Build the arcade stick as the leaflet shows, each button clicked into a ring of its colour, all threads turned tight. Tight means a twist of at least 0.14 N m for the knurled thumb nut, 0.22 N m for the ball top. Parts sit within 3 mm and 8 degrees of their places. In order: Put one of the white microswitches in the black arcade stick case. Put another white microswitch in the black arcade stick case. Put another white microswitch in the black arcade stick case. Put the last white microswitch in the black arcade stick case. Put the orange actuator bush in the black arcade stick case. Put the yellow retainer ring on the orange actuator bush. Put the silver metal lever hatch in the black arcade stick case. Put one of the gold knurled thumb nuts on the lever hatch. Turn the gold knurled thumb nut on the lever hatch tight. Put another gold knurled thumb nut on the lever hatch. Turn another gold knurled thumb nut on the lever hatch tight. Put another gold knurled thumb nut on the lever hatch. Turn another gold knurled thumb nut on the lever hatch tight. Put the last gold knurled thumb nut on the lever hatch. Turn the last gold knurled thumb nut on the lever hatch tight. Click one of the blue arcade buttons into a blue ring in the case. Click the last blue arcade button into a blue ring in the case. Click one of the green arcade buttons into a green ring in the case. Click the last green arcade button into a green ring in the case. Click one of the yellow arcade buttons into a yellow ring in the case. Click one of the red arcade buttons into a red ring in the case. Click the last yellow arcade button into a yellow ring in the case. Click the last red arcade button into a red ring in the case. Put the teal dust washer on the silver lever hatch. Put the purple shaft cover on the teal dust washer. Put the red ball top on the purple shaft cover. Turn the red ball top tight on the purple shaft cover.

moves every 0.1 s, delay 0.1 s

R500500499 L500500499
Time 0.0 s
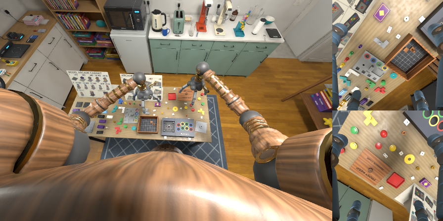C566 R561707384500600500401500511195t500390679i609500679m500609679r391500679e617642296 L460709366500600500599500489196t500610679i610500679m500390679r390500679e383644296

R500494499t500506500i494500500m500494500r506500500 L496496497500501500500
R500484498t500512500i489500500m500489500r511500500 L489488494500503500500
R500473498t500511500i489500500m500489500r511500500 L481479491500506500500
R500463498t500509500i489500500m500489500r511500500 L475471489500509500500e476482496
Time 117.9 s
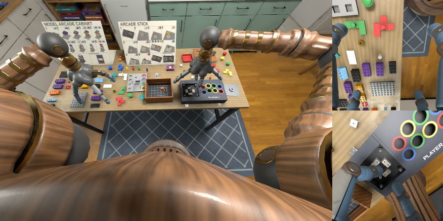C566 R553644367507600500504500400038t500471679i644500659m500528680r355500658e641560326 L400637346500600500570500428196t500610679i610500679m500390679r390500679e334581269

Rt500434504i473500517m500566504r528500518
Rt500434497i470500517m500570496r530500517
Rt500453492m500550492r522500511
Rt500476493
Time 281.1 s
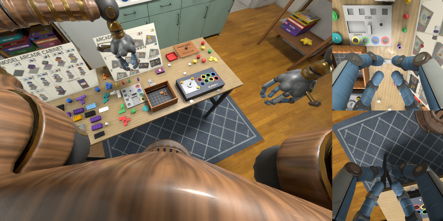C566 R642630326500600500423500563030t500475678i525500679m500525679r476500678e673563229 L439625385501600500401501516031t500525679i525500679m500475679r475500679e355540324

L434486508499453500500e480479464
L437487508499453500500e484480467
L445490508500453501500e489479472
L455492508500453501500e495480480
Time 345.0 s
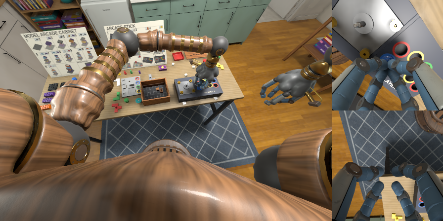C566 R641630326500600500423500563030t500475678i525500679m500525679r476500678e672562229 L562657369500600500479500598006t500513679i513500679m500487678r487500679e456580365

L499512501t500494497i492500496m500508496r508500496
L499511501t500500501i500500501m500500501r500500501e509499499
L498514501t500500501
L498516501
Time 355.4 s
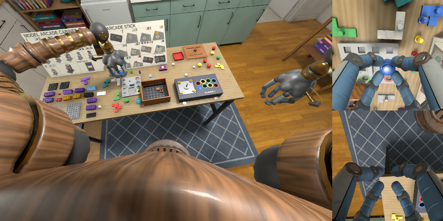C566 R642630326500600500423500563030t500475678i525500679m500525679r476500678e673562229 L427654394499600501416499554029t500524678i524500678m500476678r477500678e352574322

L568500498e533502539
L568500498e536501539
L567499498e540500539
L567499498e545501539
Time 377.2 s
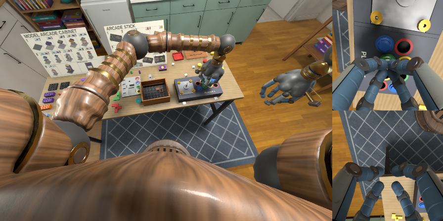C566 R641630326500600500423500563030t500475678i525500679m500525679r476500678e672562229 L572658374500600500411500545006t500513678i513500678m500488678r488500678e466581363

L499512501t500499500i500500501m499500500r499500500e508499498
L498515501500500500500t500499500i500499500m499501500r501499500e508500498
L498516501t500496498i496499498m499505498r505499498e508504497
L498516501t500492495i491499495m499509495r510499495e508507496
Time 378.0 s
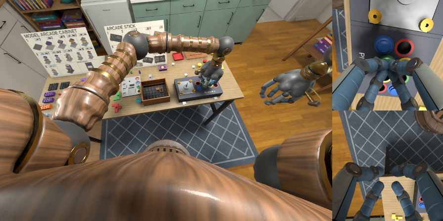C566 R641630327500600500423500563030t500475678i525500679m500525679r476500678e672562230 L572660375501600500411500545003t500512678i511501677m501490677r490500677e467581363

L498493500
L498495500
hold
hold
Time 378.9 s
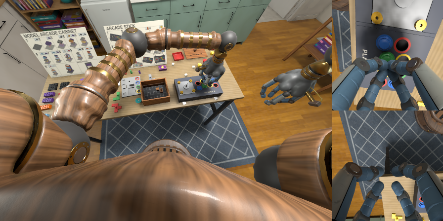C566 R641630326500600500423500563030t500475678i525500679m500525679r476500678e672562229 L571651374500600500411500545003t500512678i511501677m500490678r490500677e463575364

L459482498i499500499
L448491497e459496505
L440497496e452495504
L435498495e446497501
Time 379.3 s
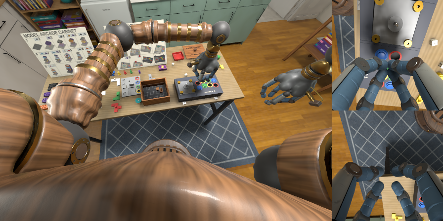C566 R641630326500600500423500563030t500475678i525500679m500525679r476500678e672563229 L552644372501600501411500545005t500513678i513501677m501488678r489500678e442574367

L433499495e445498498
L433497496e445496494
L433499495e444498490
L434498495i498499499e446496487
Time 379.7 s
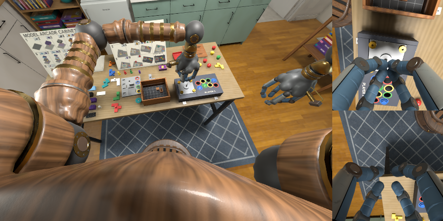C566 R641630326500600500423500563030t500475678i525500679m500525679r476500678e672562229 L528641370501600501411500545005t500513678i513501677m501488678r489500678e421573365

L433498495e445497483
L433497495m500503499e445495479
L433498495t500497499e445494475
L433499495e448492472
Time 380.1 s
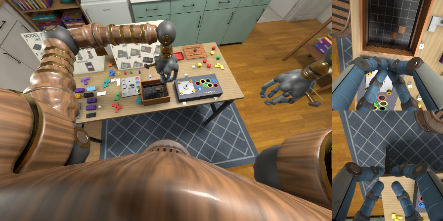C566 R641630326500600500423500563030t500475678i525500679m500525679r476500678e673562229 L499640367501600501411501545005t500513678i513500677m501488678r489500678e393573356

L433498495e450493468
L433498495e450493463
L433498495m499503498e452492459
L433498495e456493456
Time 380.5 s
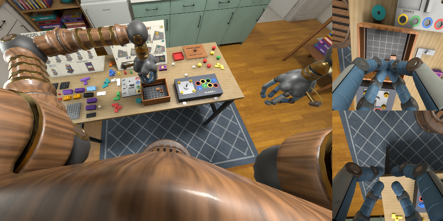C566 R641630326500600500423500563030t500475678i525500679m500525679r476500678e673562229 L467638364501600501411500545005t500512678i513500677m501488678r489500678e362571334

L434498495e457491452
L434498495e463490451
L434498496e465490448
L434497496e470491447
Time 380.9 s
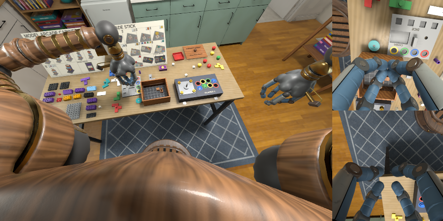C566 R642630326500600501423500563030t500475678i525500679m500525679r476500678e673563229 L439636361501600501411500545005t500512678i513500677m500488678r489500678e344569309

L434497495e474490446
L435498495e478491446
L436498496e482492448
L437498496e487490453
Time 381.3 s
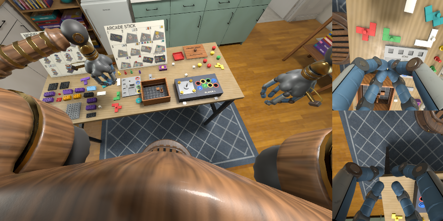C566 R642630327500600500423500563030t500475678i525500679m500525679r476500678e673563230 L411635359501600500411501545005t500512678i513500677m500488678r489500678e334568284

L444499496
L453498497
L464499498
L474501499
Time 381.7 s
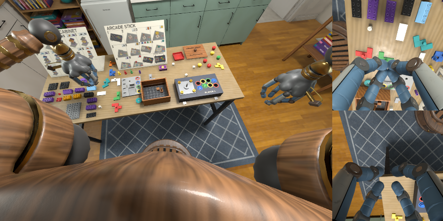C566 R642630327500600500423500563030t500475678i525500679m500525679r476500678e673562230 L388632356501600500411501545005t500512678i513500677m500488678r489500678e331566269

L486502500
hold
hold
hold
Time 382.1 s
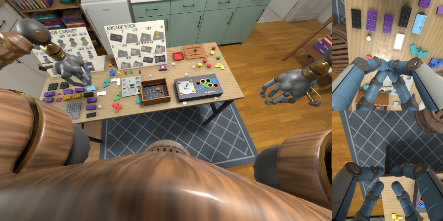C566 R642630327500600500423500563030t500475678i525500679m500525679r476500678e673562230 L383632356500600500411500545005t500512678i513500677m500488678r489500678e330566267

B500499501
B502493508
B505482521
B509468536
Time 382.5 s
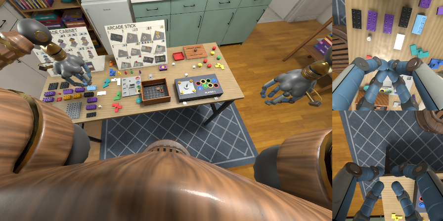C566 R642629327500600501423500563030t500475678i525500679m500525679r476500678e676563232 L384632356500600500411500545005t500512678i513500677m500488678r489500678e333566266

B512457549
B515449558
B518444563
B519443564
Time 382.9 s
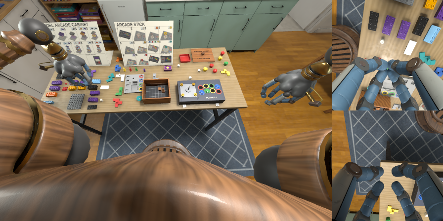C566 R643630327500600501423500563030t500475678i525500679m500525679r476500678e675563231 L385632357500600500411500545005t500512678i513500677m500488678r489500678e332566269

B519445563
B517450558
B514459551
B511470540
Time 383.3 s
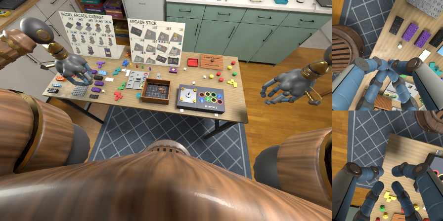C566 R645630327500600500422500563030t500475678i525500679m500525679r476500678e679563233 L386633357500600500411500545005t500512678i513500677m500488678r489500678e336566266

B506481524
hold
hold
hold
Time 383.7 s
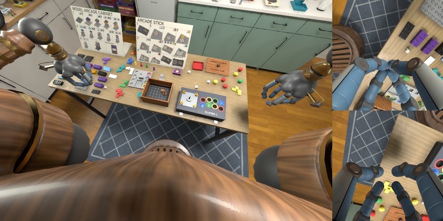C566 R645630326500600500423500563030t500475678i525500679m500525679r476500678e676563227 L386632355500600500411500545005t500512678i513500677m500488678r489500678e333565267

hold
hold
hold
hold
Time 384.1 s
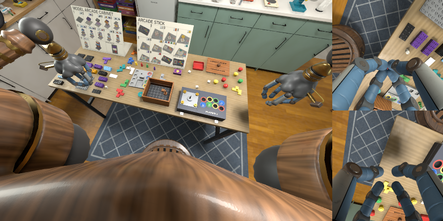C566 R646629326500600500423500563030t500475678i525500679m500525679r476500678e678564227 L387632355500600500411500545005t500512678i513500677m500488678r489500678e335565268

hold
L500501501
hold
R502501503t500495501i504500501m500504500r495500501
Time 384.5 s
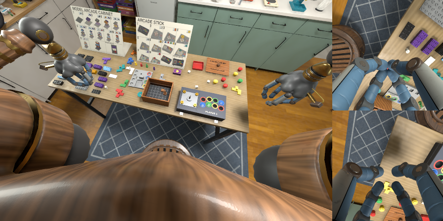C566 R646629326500600500423500563030t500475678i525500679m500525679r476500678e678563227 L387632355500600500411500545005t500512678i513500677m500488678r489500678e335565268

R502498509500501500500t500494501i506500501m500506500r494500501 L502501501
R502499519500503500500t500495500i505500500m500505500
R503509534500505500500r497500500
R505521547500507500500e502504544
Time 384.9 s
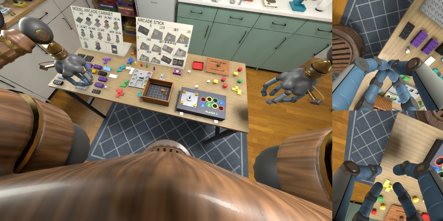C566 R646628330500600501424500565040t500470679i530500679m500530679r471500679e678563232 L387632355500600500411500545005t500512678i513500677m500488678r489500678e335565268

R505529556500508500500e500508551
R505531561500509500500e497511555
R506532562500509500500e493513557
R506531562501509499500e490514554
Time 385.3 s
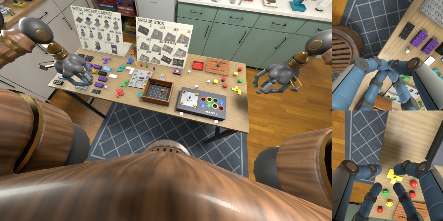C566 R648640356499600499433500575042t500469679i530500679m500531679r469500679e677569260 L387632355500600500411500545005t500512678i513500677m500488678r489500678e335565267

R505531562501509499500e486514555
R505530560501509499500e484512551
R505528553501508499500e483511545
R505524544501506499500e484508537
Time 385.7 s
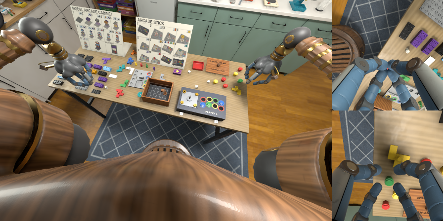C566 R650652381499600499444501583042t500469679i530500679m500531679r469500679e670576283 L387632355500600500411500545005t500512678i513500677m500488678r489500678e335565267

R504518534502505499500e487505528
R503512523e492501517
R502507511501502500500
R502504504501501500500
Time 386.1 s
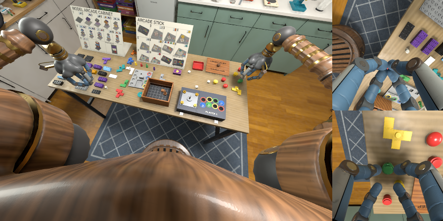C566 R651658393500600499449501586042t500469679i530500679m500531679r469500679e665579291 L388632355500600500411500545005t500512678i513500677m500488678r489500678e335565267

R502502501
hold
R501505501
R501515502
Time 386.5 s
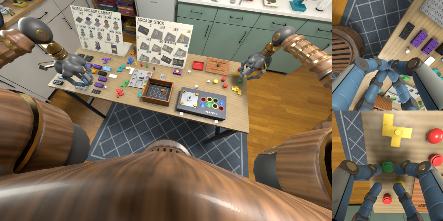C566 R651659394500600500449500586042t500469679i530500679m500531679r469500679e665579292 L387632355500600500411500545005t500512678i513500677m500488678r489500678e335565267

R501523502
R501525501
R502522501
R501521501
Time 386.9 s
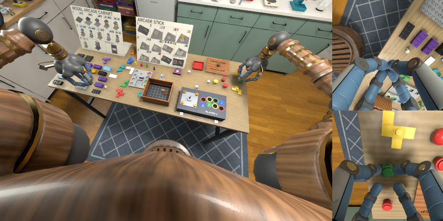C566 R651667394500600500449500586042t500469679i530500679m500531679r469500679e664584292 L387632355500600500411500545005t500512678i513500677m500488678r489500678e335565267

R501518501e499502501
hold
R501504501
Rt500501500i499500500m500499500r501500500
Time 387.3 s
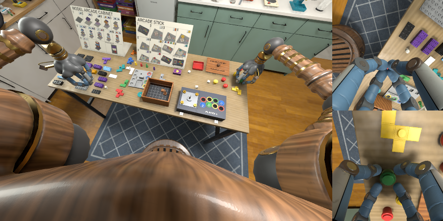C566 R651672394500600500449500586042t500469679i530500679m500531679r469500679e663586293 L387632355500600500411500545005t500512678i513500677m500488678r489500678e335565267

Rt500505500i495500500m500495500r505500500
hold
Rt500505500i495500500m500495500r505500500
Rt500505500i495500500m500495500r505500500
Rt500503499i495500498m500495498r505500498
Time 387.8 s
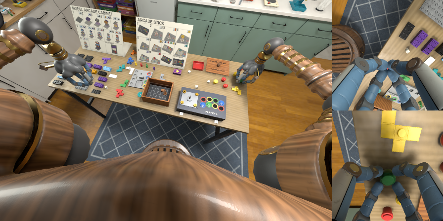C566 R651672394500600500449500586032t500475679i526500679m500526679r474500679e663586293 L387632355500600500411500545005t500512678i513500677m500488678r489500678e335565267

Rt500505497i492500495m500491495r509500495
Rt500507495i489500493m500488493r512500493
Rt500507496i489500494r511500494
Ri490500495m500490495r510501495
